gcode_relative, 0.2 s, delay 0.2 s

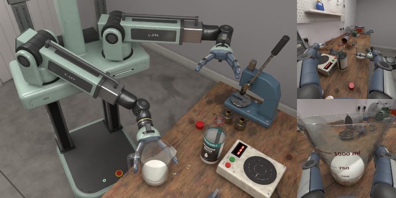R 613 57 71, 94 -26 -21, -26 -97 1, 126, tips 0 -76 146, 12 74 147, -12 74 147. L 489 395 285, 70 -71 -7, -72 -69 -7, 126, tips 0 75 145, 12 -74 147, -12 -74 147. Camera 1085 -237 954, -62 35 -70, 48 88 0

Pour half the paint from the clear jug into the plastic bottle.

T1 G91 G1 X-18.1 Y7.3 Z3.8
